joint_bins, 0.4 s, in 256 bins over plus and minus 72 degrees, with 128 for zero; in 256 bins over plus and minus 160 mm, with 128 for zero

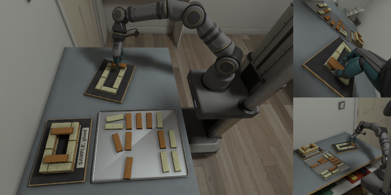R joints 31 49 21 60 24 75 -97, 570 -68 48, 1 3 -100, 29 96 3, 11, tips 13 23 104, 13 55 105, 5 38 53. Torso joints 470. Base. Camera 498 519 631, -8 -55 -83, -100 6 6

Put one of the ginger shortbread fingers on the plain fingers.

128 128 128 129 128 127 128 43 127 120 130 127 135 130 128 128 128 128 128 128 128
